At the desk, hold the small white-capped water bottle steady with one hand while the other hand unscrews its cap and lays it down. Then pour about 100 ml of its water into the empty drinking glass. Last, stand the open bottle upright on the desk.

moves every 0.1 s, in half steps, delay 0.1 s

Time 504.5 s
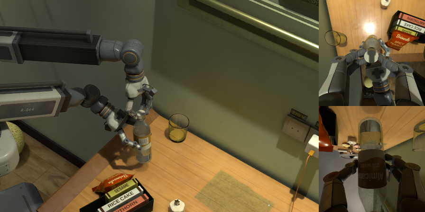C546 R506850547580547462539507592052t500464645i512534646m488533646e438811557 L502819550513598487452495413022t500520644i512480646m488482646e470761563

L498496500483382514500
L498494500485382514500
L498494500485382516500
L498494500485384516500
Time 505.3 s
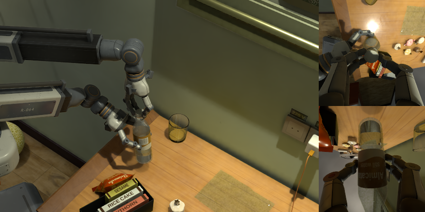C546 R506850547579547462540507592052t500464645i512534646m488533646e438811557 L502818550513598487579482441022t500520644i512480646m488482646e470761563

L498492500495472503500t500478491i500520492m500517494
L497488503t500483494i500516494m500512496
L497484503500498500500
L496486501
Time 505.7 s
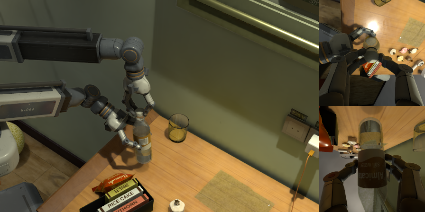C546 R506850547580547462540507592052t500464645i512534646m488533646e438811557 L502817551513598486588482456022t500521645i512480646m488482646e469760563

L496490501
hold
hold
hold
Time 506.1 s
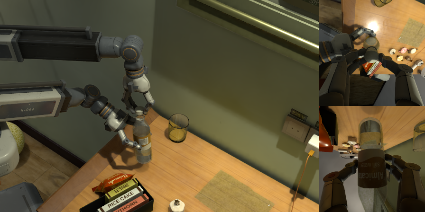C546 R506850547580547462540507592052t500464645i512534646m488533646e438811557 L502816551513598487588483457023t500521645i512480646m488482646e469758564

R503496495500498500500 L496484501
R508496490500496502500 L495470503
R519496486503494503500 L493454506
R531496481503490505500 L491448506
